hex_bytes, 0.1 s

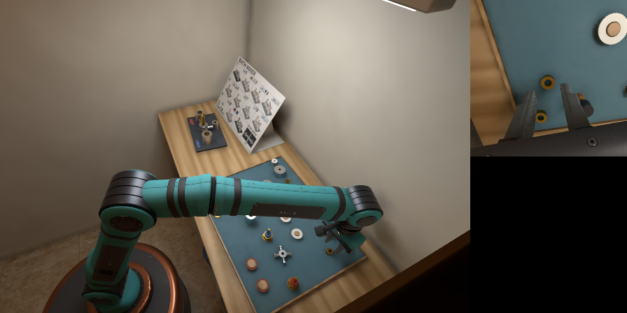R 311 759 338, -1 100 0, -49 0 87, 31. Camera 825, 0 73 69, 100 0 0

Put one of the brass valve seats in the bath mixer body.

800800800800800800B73
